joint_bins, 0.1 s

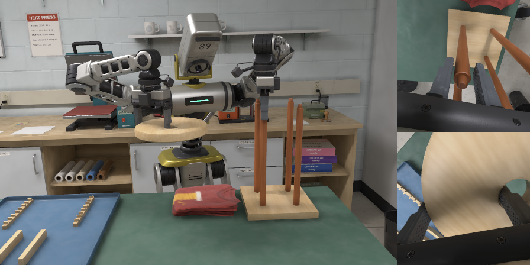R joints 130 52 -106 103 -62 100 -88, 400 -237 293, 0 1 -100, 67 74 1, 91. L joints 130 11 -120 60 134 -95 107, 510 86 326, 0 0 -100, -92 39 0, 29. Torso joints 383. Base. Camera 1479 -404 553, -93 27 -25, 29 96 -3

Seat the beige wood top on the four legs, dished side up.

128 128 128 128 128 128 128 188 126 129 131 128 125 127 174 68 128 128 128 128
